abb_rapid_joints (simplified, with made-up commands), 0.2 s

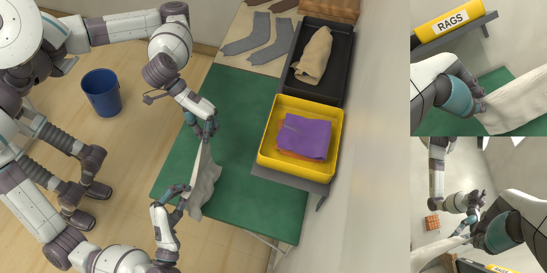R joints 72 19 0 85 131 -91 -104, 754 -151 994, 27 96 -11, -66 27 70, 0, tips 19 52 153, 32 63 155, 6 65 154. L joints 118 43 -68 121 48 -84 75, 751 48 1010, 22 -18 -96, -97 1 -23, 0, tips 23 -49 154, 34 -64 155, 7 -58 154. Torso joints 288. Base. Camera 962 -535 1918, -19 53 -83, 95 32 -1
T_ROB_R: MoveAbsJ [71.9,19.2,0.4,85.2,131.2,-90.5,-104.1], v10, fine, tool0;
T_ROB_R: g_MoveTo 0.0;
T_ROB_R: Set_thumb [19.1,52.2,153.1];
T_ROB_R: Set_index [31.6,63.4,154.9];
T_ROB_R: Set_middle [6.1,64.8,154.2];
T_ROB_L: MoveAbsJ [118.0,43.2,-67.7,121.5,48.4,-83.7,74.6], v10, fine, tool0;
T_ROB_L: g_MoveTo 0.0;
T_ROB_L: Set_thumb [22.9,-49.2,154.2];
T_ROB_L: Set_index [34.0,-63.9,155.5];
T_ROB_L: Set_middle [6.6,-58.5,153.6];
Set_torso [288.0];
Set_base [0.0,0.0,0.0];

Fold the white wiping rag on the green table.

T_ROB_R: MoveAbsJ [69.6,19.8,0.5,87.3,132.0,-90.1,-104.5], v80, fine, tool0;
T_ROB_R: Set_thumb [24.4,79.2,141.8];
T_ROB_R: Set_index [28.8,45.6,146.5];
T_ROB_R: Set_middle [6.7,56.9,150.4];
T_ROB_L: MoveAbsJ [117.3,43.8,-67.9,123.7,47.9,-84.3,75.9], v80, fine, tool0;
T_ROB_L: g_MoveTo 0.1;
T_ROB_L: Set_thumb [24.0,-78.2,142.3];
T_ROB_L: Set_index [28.1,-42.5,146.5];
T_ROB_L: Set_middle [7.0,-51.8,150.1];
Set_torso [289.0];
Set_base [-0.2,0.0,0.0];
